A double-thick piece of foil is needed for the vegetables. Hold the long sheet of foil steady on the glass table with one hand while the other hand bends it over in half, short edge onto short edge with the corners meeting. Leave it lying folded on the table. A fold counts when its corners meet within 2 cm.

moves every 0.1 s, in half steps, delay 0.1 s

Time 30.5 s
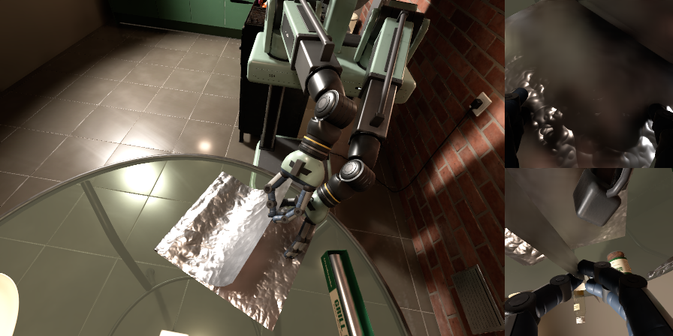C550 R522617313463577447575491435000t500485644i512496645m488503645e543570370 L531655324438576480474505597126t500575645i512426647m488426647e578602358

hold
Lt500496502
hold
hold
hold
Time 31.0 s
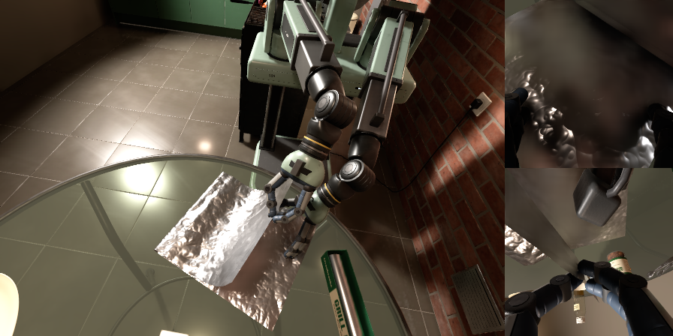C550 R522617313463577447575491435000t500485644i512496645m488503645e543570370 L531655324438576480474505597126t500575646i512426647m488426647e578602358

hold
L502496501t500497501
L505484503
L523480512496500509500
L546480523493500519500t500501500m500500499
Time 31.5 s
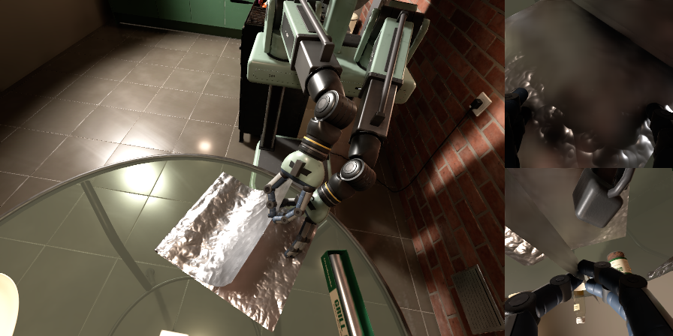C550 R522617312464577447575491435000t500485644i512496645m488503645e543570370 L532654324438576480475505597126t500573647i512426647m488427647e578601359

L574486540492500525500t500502499m500499499
L595488548492500525500
L613488541495494520500m500498500
R503502499501500503500 L625484527498486513500t500501499m500499500
R512522495504498506500 L632480513500478504500
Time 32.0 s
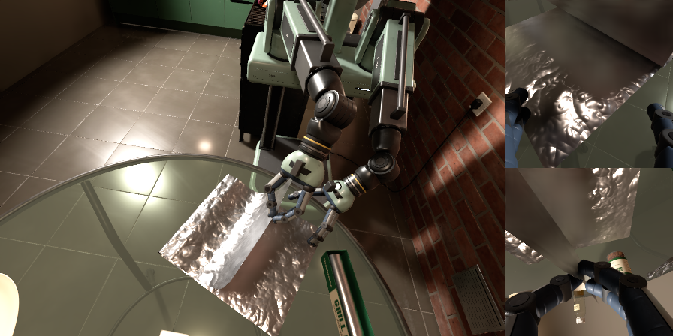C550 R522617312463577447575491435000t500485644i512496645m488503645e543570370 L549651332428565475472506596126t500574646i512426647m488426646e596603369

R521542488507498513500 L635476503504472497500
R528558485510498516500 L635472499506468492500
R531566482511498519500 L635470494507468490500
R533566483511498519500 L636466492505468489500
R531566482512498520500 L634464491505468489500
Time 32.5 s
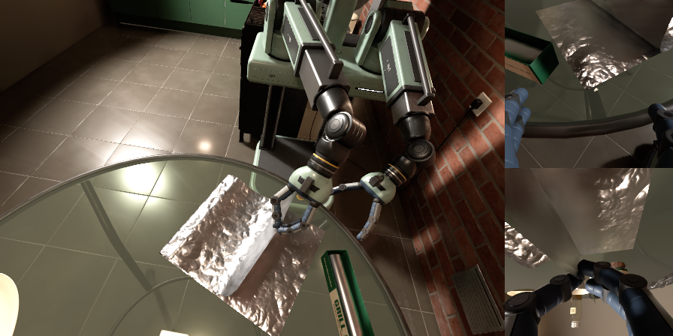C550 R527628310456575451577504436000t500485644i512496645m488503645e551580364 L580645332437568462451504587126t500575645i512426647m488426647e619596379

R531564482513498522500 L633462489505468489500
R531564482515498523500 L632460488507468490500
R530558484513498522500 L632458486507470490500
R528550485514498521500 L631456485505470489500
R525544486512498520500 L629454484505470489500
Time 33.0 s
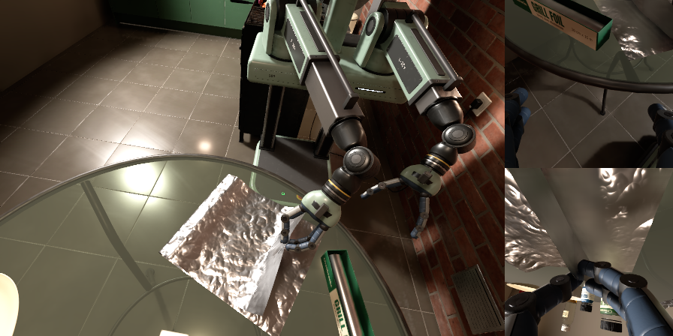C550 R533641306445572458575522438000t500486644i512496645m488503645e562593356 L608637329451573453434504575126t500575645i512426647m488426647e634587382

R522538487512498520500 L622456485504472491500
R515526492509498513500 L589468489504480493500
hold
R503504499
hold
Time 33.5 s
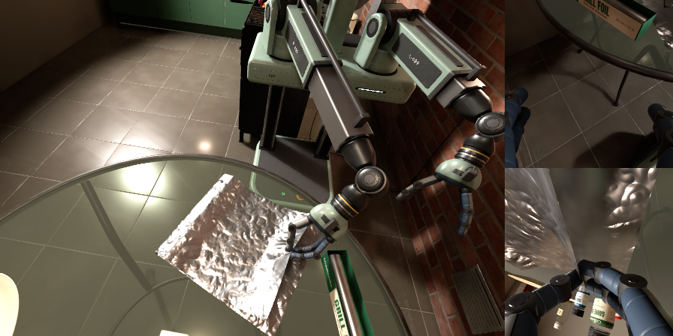C550 R536646305439569461574532440000t500486644i512496645m488503645e568598352 L625631327461576449425506566126t500575645i512426647m488426647e643581382

hold
hold
hold
hold
L497500501
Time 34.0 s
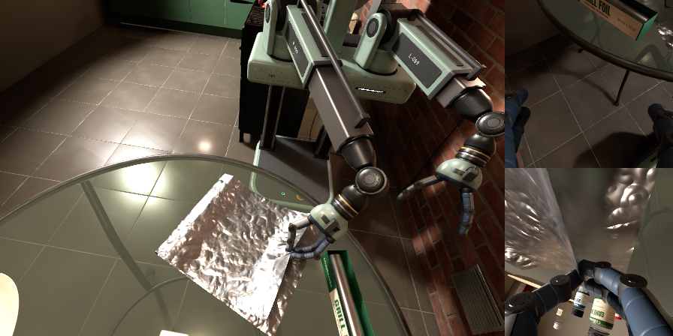C550 R536646305439569461574532440000t500486644i512496645m488503645e568599352 L625631327461577449425506565126t500575645i512426647m488426647e643581382

hold
hold
hold
R489484504495502493500 L460506504499510502500
R480470508491504487500 L419514511498518504500
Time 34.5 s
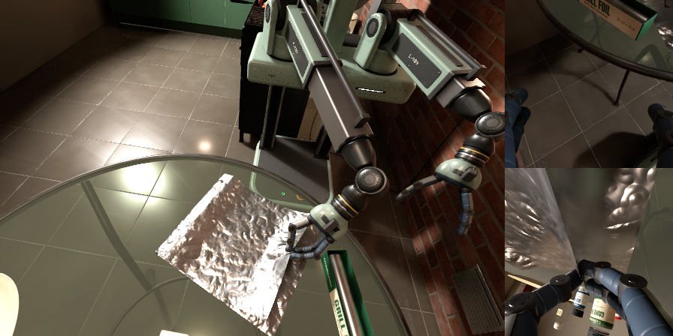C550 R536646305439569461574532440000t500486644i512496645m488503645e568599352 L625631327461577449425506566126t500575645i512426647m488426647e643581382

R471456512488504480500 L387520515498526504500
R469450513487504478500 L378520515497528505500
R464442513485504477500 L378522515497530505500
R464438513485504477500 L377522514497530505500
R463432515485504477500 L377524512497530505500
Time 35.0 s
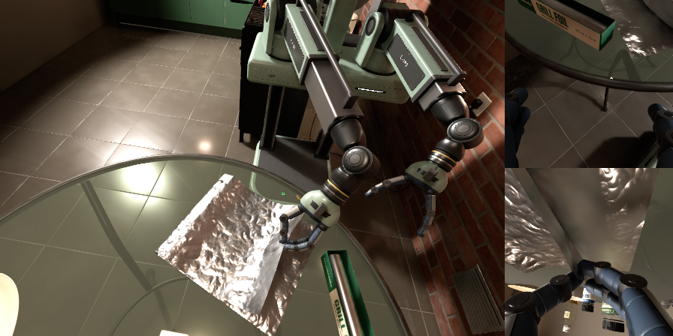C550 R531637307448573457575516436000t500486644i512496645m488503645e560590357 L602636330450574456438505578126t500575645i512426647m488426647e631585381

R465430516485502477500 L376524511497532505500
R465430516486502479500 L377524508497532505500
R465430516486502479500 L376526507497532505500
R464432518488504480500 L377526505497534505500
R466432519488504480500 L377526503497534505500
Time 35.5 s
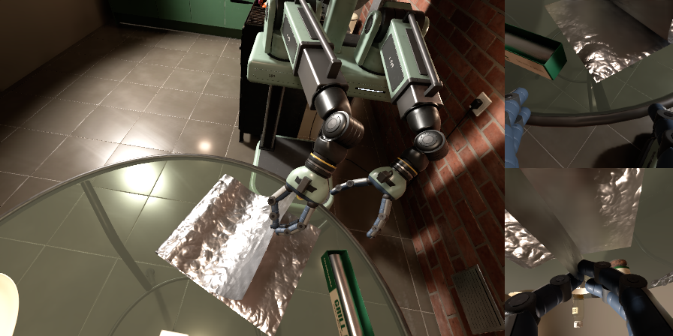C550 R524623310459576450575497434000t500486644i512496645m488503645e548576365 L576641331439572467457505590126t500575645i512426647m488426647e617590377

R466430519488504480500 L378526502498532504500
R469434518488502483500 L379526495499526502500
R478452513491502487500 L384524482500518496500
L389524467503510490500
L396522452502504487500
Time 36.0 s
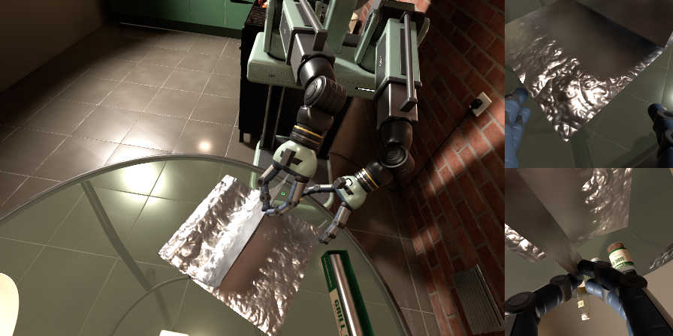C550 R518611313468577444572482433000t500485644i512496645m488503645e537565372 L548647329434572479476506597126t500575645i512426647m488426647e595597365

L404522447502500487500
L422526454
L443530467501500494500
L467532481501500498500
L484530492
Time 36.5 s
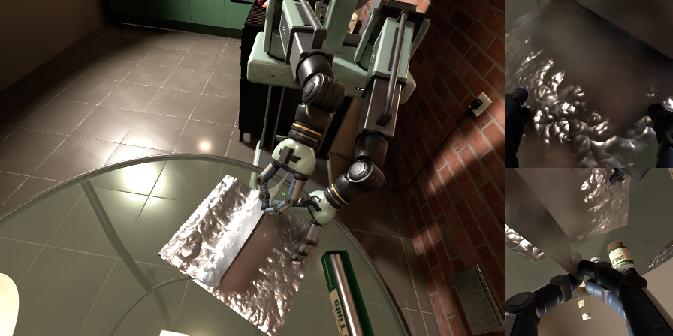C550 R517610313468577444572482433000t500485644i512496645m488503645e537565372 L534653321439576480476506597126t500575645i512426647m488426647e581599356

L496520498
hold
Lt500499501
hold
Lt500499501
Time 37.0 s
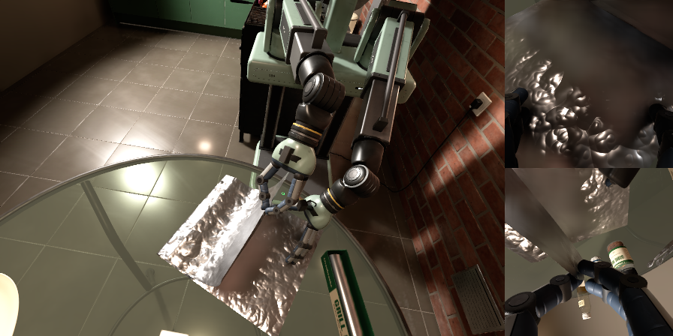C550 R517610313468577444572482433000t500485644i512496645m488503645e537565372 L532655320438576481476505597126t500576645i512426647m488426646e579602354

hold
hold
hold
R501494498 L494510504t500499501
R504488497 L487510509
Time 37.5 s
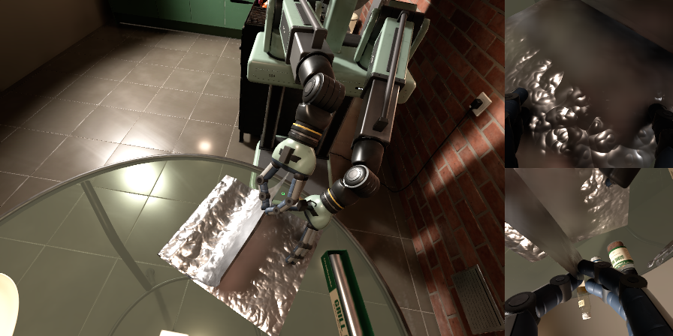C550 R517610313468577444572482433000t500485644i512496645m488503645e537565372 L532655320438576481476505597126t500576645i512426647m488426646e579602354

R506482496499500497500 L478510513
R509478496 L470510519m500501501
R509476496497498496500 L468510520t500499500
R509476496497498496500 L469510522
R506478496 L473510518
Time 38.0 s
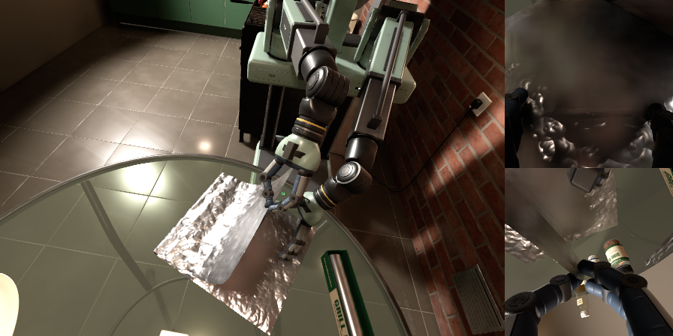C550 R519606313469577444572480434000t500485644i512496645m488503645e538562372 L528655323438576481476504597126t500575646i512426647m488425647e576602356

R504484496499500497500 L479510514
R504490497 Lt500499500m500502501
hold
Lm500503501
Lt500499500
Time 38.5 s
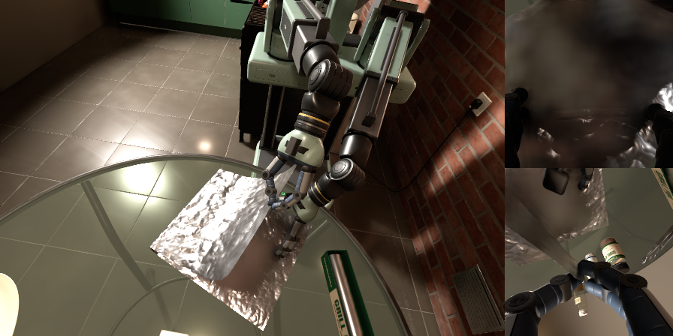C550 R520604312470577443572478434000t500485644i512496645m488503645e538559372 L525655325438576481476504597126t500575645i512426647m488425646e573602358

hold
hold
Lm500504501
hold
hold
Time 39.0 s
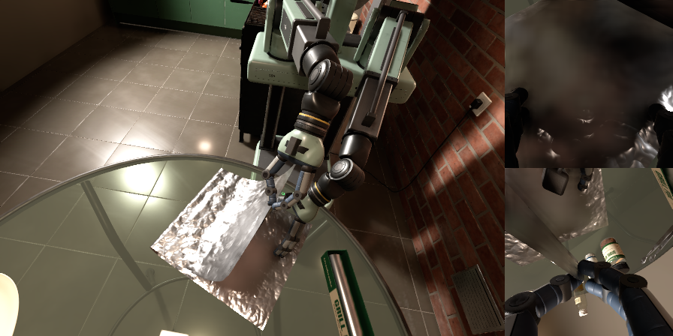C550 R520604312470577443572478434000t500485644i512496645m488503645e538559372 L525655325438576481476504597126t500575645i512426647m488425646e573602358

Lt500499501
Lm500504502
Lm500505502
hold
hold
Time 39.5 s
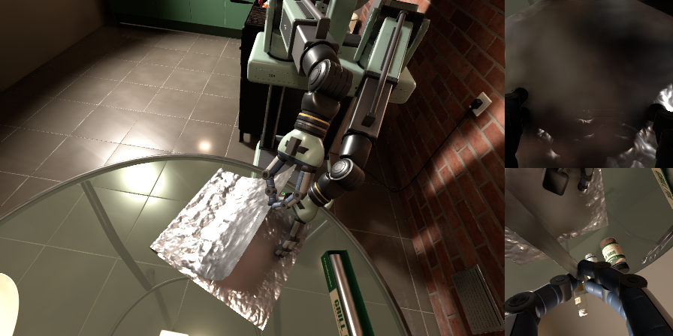C550 R520604312470577443572478434000t500485644i512496645m488503645e538559372 L525655325438576481476505597126t500576645i512426647m488425646e573602358

Lt500498501
hold
R492510503501500503500
R479530510503498504500
R468548515504498506500 Lm500505502
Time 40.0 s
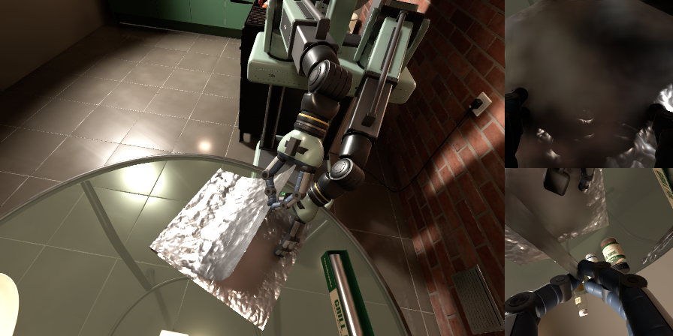C550 R520605313470577443572479434000t500485644i512496645m488503645e538560372 L525655325438576481476505597126t500576645i512426647m488426646e573602358

R464556518504498506500
R468550515504498506500
R476538512504498506500
R483524507 L496502503
R491512504 L496490503t500497501
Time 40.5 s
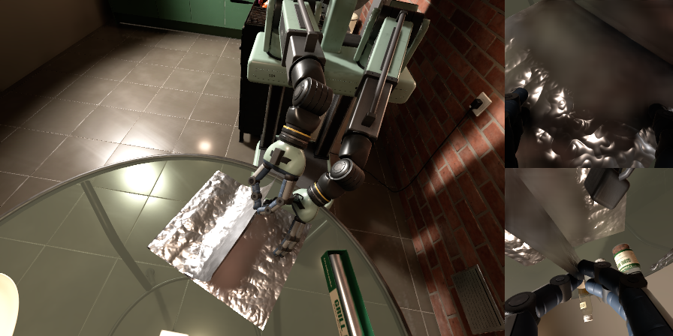C550 R513615316468577445574484434000t500485644i512496645m488503645e534568374 L525655325438576481476505597126t500576645i512426647m488426646e573602358

L504484500496504504500
L518480491495510515500
L530484486494516526500t500501500m500499500
L536492482493520532500m500497499
L536500482492520534500t500502499m500496498
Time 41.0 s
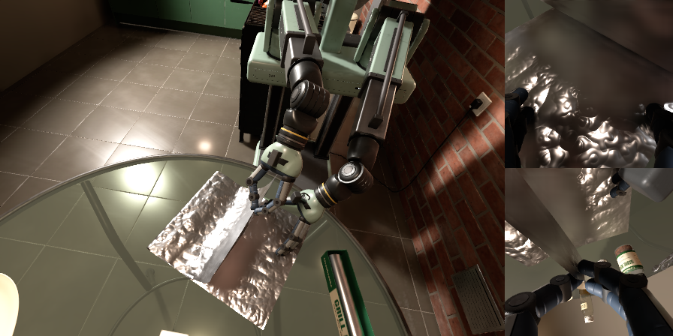C550 R512616316467577445574484435000t500485644i512496645m488503645e534569375 L527652324431570483482505598126t500574646i512426647m488429648e577602357

L536506482492520534500m500497499
L530510486493518528500
L518518491
L509520496
L503518499
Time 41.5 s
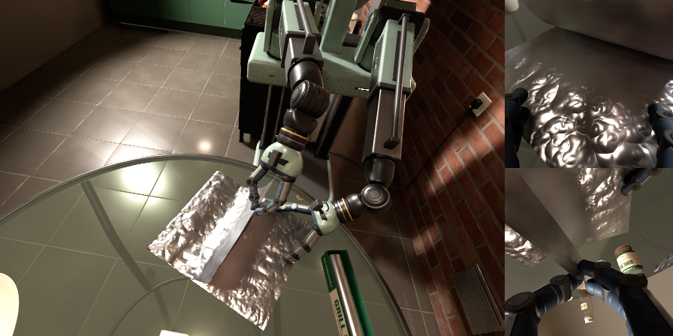C550 R512616316467577445574485435000t500485644i512496645m488503645e534569375 L533654321417555489492508599126t500575645i512426647m488425647e590611350

R510502494 L502512501502500501500
R530510481503500504500
R548516471504500506500
R558518464505500507500 Lm500501500
R561518463505500507500
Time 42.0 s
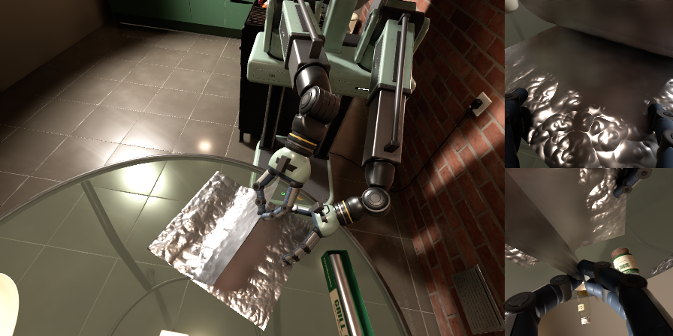C550 R517617313466577446574487434000t500485644i512496645m488503645e537570372 L533655321416554490492506600126t500575645i512426647m488425647e590614349

R558516464505500507500
R552514468504500506500
R542512474502500505500 L500508500
R531510482 Lt500500501m500502501
hold
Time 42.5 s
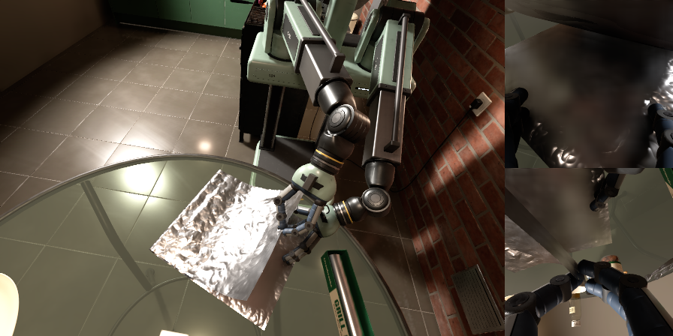C550 R528621307462576448575492434000t500485644i512496645m488503645e548573364 L533655321416554490492506600126t500575645i512426647m488425646e590614349

R507502495
hold
hold
hold
Lt500500499
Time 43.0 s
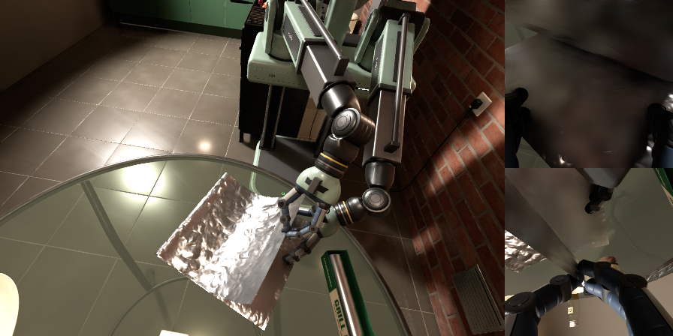C550 R530621306462576448575492434000t500485644i512496645m488503645e550574362 L533655321416554490493506600126t500575646i512426647m488426647e591614349

hold
hold
hold
hold
R487502509502500501500
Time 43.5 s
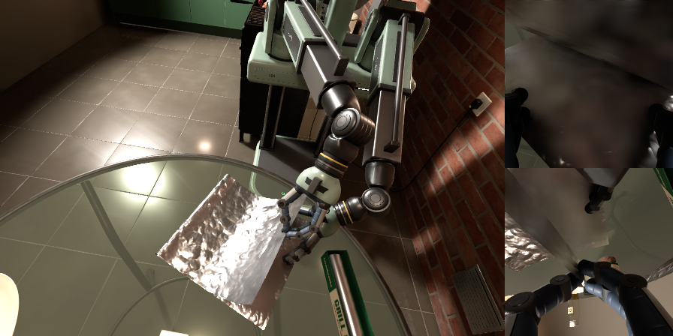C550 R530621306462576448575492434000t500485644i512496645m488503645e550574363 L533655321416554490492506600126t500576645i512426647m488426647e590614349

R473506518503498504500 Lm500502501
R463510524
R460510527 Lt500499501
R458510526501498503500
R461510525503498504500
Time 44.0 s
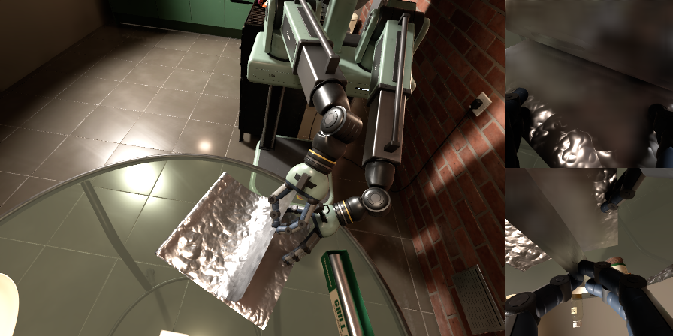C550 R523623310461576448576494435000t500486644i512496645m488503645e545575367 L533655321416554490492506600126t500575645i512426647m488426647e591613349

R473506518
R484504510
hold
Lt500499500
Lm500503500
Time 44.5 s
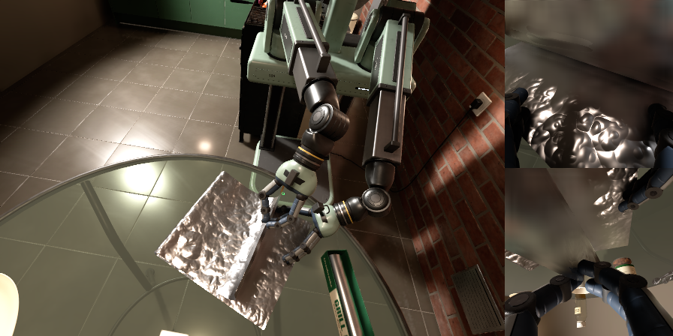C550 R519624313460576449576496435000t500486644i512496645m488503645e543576369 L533655321416554490492506600126t500575646i512426647m488426647e590613349

hold
hold
Lt500498501m500502501
hold
hold
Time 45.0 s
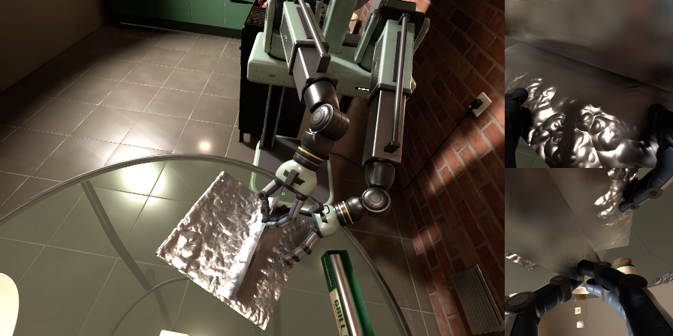C550 R519624313460576449576496435000t500486644i512496645m488503645e543576369 L533655321416554490493506600126t500575645i512426647m488426646e590614349

hold
hold
R479462512496502491500
R459424524490506484500 Lm500502502
R436398537487508478500
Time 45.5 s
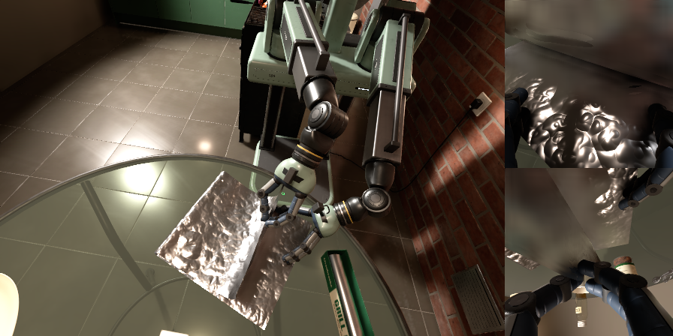C550 R517619314463577448575492434000t500485644i512496645m488503645e539572371 L533655321416554490492506600126t500575645i512426647m488426646e590613349

R427396544487510478500
R415404549488508480500 Lm500503501
R409412553490508484500
R405424555493506487500
R405434555494504490500
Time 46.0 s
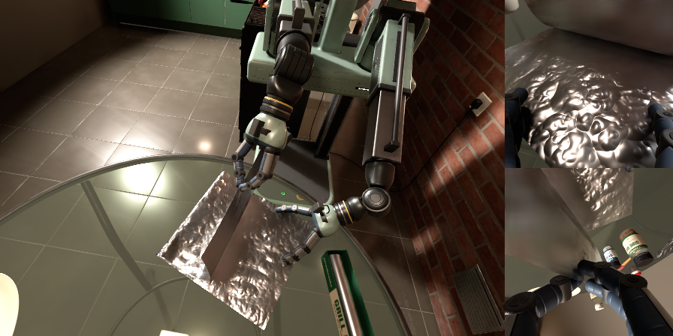C550 R502601323470577444569477432000t500485644i512496645m488503645e526559381 L533655321416554490492506600126t500575645i512426647m488426647e591613350

R402446556
R408458554497500496500
R434472538 Lt500498501
hold
Lm500503500
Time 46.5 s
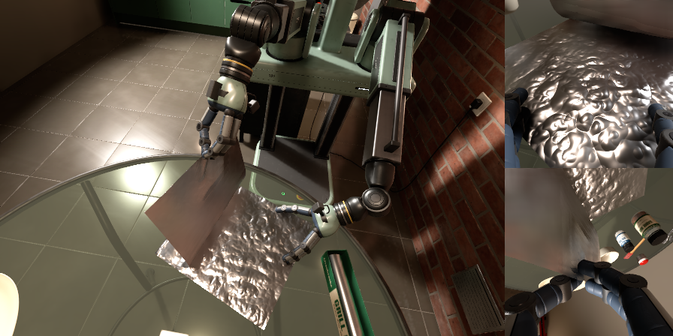C550 R484592333473577442568472432000t500485644i512496645m488503645e509550392 L533655321416554490492506600126t500575645i512426647m488426647e591614349

R497498501
hold
hold
Lm500502501
hold
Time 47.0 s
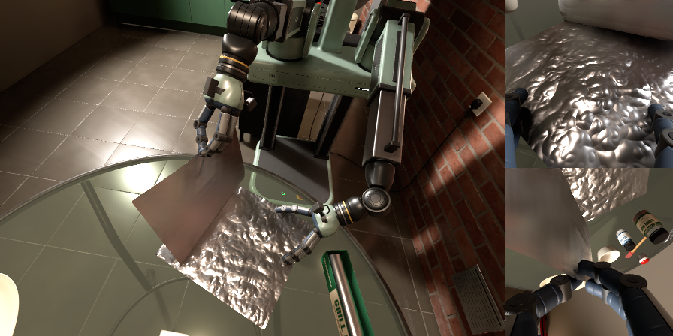C550 R483591334472577442568473432000t500485644i512496645m488503645e508550392 L533655321416554491493506600126t500575646i512426647m488426646e591614349

hold
Lm500502502
hold
hold
hold
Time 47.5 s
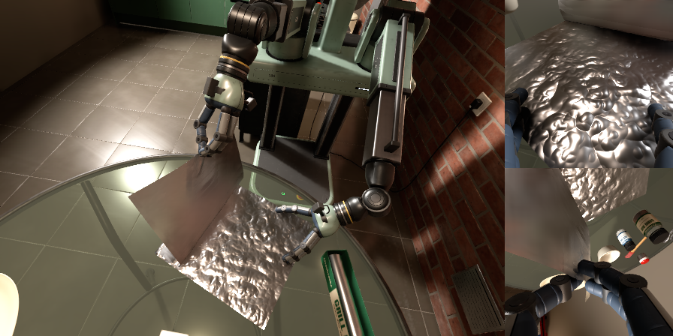C550 R483591334472577442568473432000t500485644i512496645m488503645e508550392 L533655321416554490492506600126t500575646i512426647m488426647e591613349

hold
hold
hold
Lt500498500
R494494504 Lm500503500
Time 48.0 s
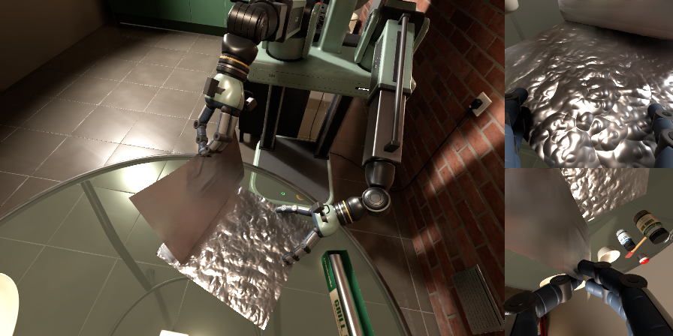C550 R483591334472577442568473432000t500485644i512496645m488503645e508550392 L533655321416554490492506600126t500575646i512426647m488426647e591613349

R476470521501500503500
R457448541
R446440549503498504500
R444444548503498504500
R445454542502498505500
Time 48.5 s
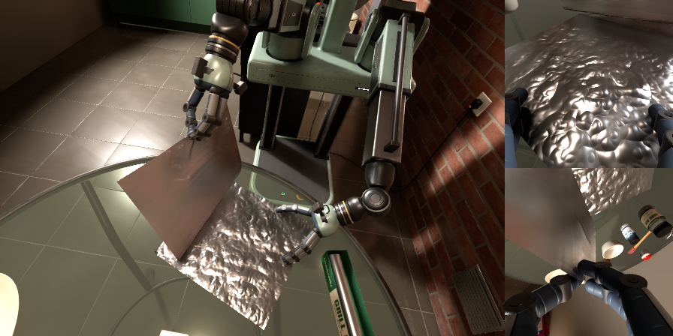C550 R476584340471577442569474432000t500485644i512496645m488503645e504545397 L533655321416554490493506600126t500575645i512426647m488426646e590614349

R451462536502500505500
R465476525503500504500 Lt500497502
Lm500502502
hold
hold
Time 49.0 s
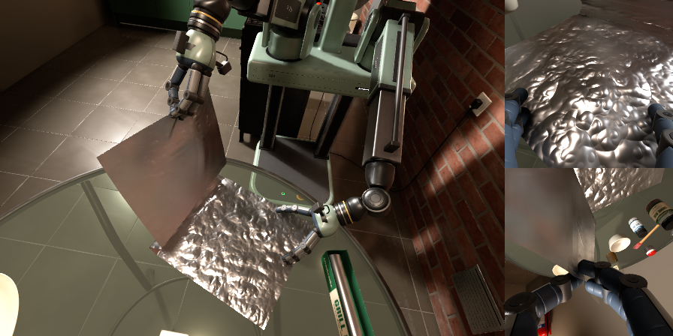C550 R469578346470577443570477432000t500485644i512496645m488503645e498539401 L533655321416554491493506600126t500575646i512426647m488426646e591614349

hold
hold
Lt500498501
hold
hold
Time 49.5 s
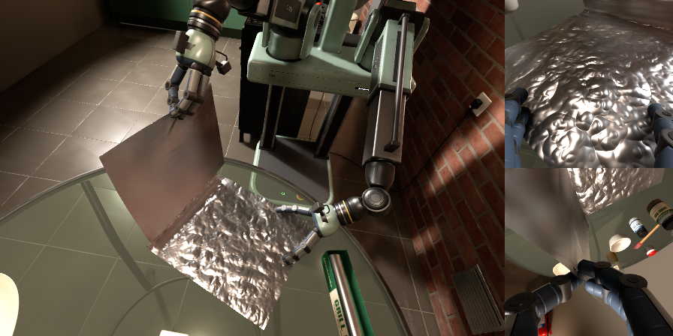C550 R469578346470577443570477432000t500485644i512496645m488503645e498539401 L533655321416554490492506600126t500575646i512426647m488426647e591613349

Lm500503500
hold
hold
hold
Lm500502501
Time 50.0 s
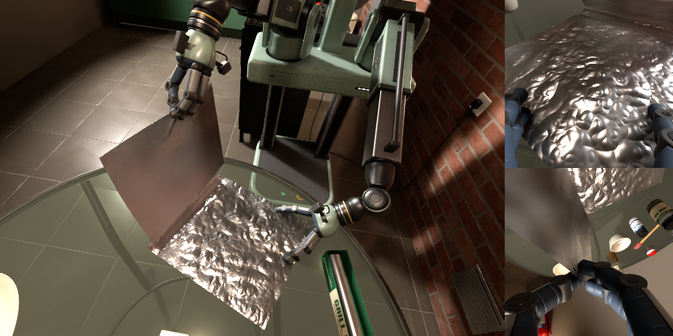C550 R469578346470577443570477432000t500485644i512496645m488503645e498539401 L533655321416554491493506600126t500575646i512426647m488426646e591613349

Lt500498500
hold
hold
hold
hold
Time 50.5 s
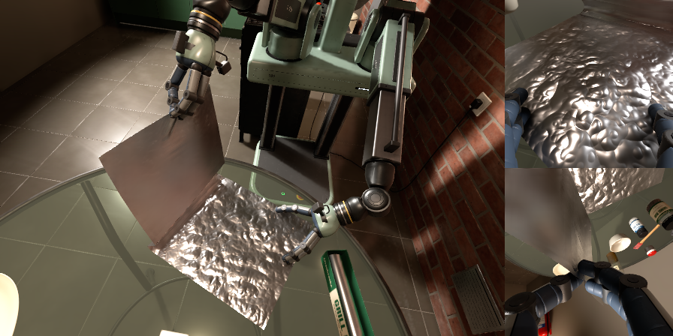C550 R469578346470577443570477432000t500485644i512496645m488503645e498539401 L533655321416554490493506600126t500575645i512426647m488426646e590614349

Lt500498501
R501498503
R497498519
R495496531
R495496529
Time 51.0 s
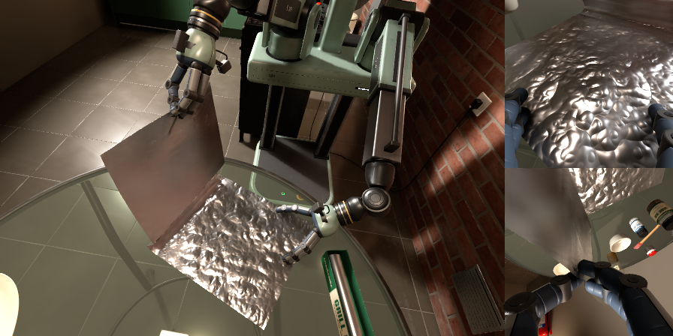C550 R468578348470577443570477432000t500485644i512496645m488503645e498539402 L533655321416554490492506600126t500575645i512426647m488426646e590613349

R501500512
R521508486
R542520461
R564536440 Lt500498501
R578548430 Lm500502502
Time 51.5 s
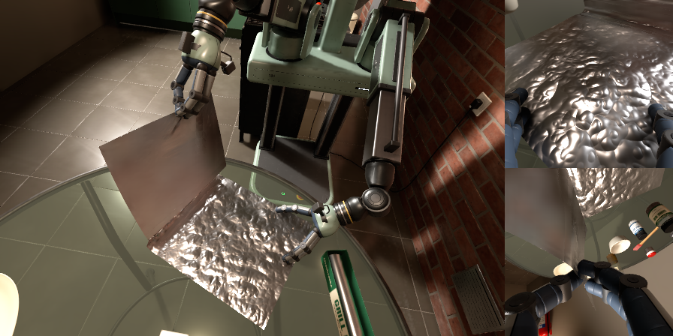C550 R473580346470577443569477432000t500485644i512496645m488503645e502541401 L533655321416554490492506600126t500575645i512426647m488426646e591614349

R584558426
R586564427 Lt500497501
R586570427 Lt500497502m500502501
R587574430501498503500
R586576431503498504500
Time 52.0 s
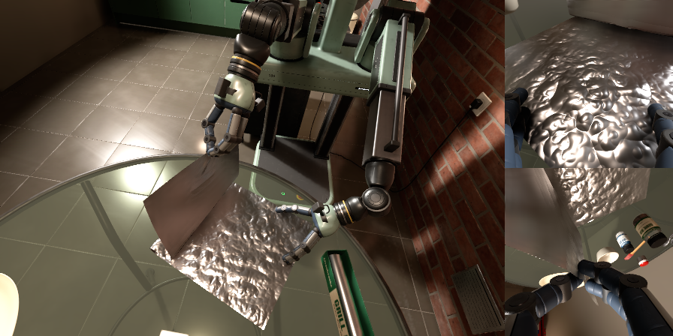C550 R489592332469577444569477432000t500485644i512496645m488503645e513549391 L533655321416554490492506600126t500575646i512426647m488426647e591613350

R585578433503498504500 Lt500497501
R582576438504498506500 Lm500502500
R580574444504498506500
R578572447504496509500
R573568454504496509500
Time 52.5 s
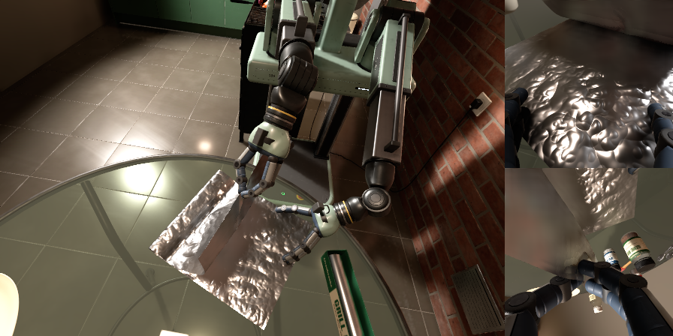C550 R507608319467577445571482432000t500485644i512496645m488503645e528562379 L533655321416554490493506600126t500575646i512426647m488426647e591613349

R551548470
hold
Lt500498501
hold
R501500498 Lm500503501
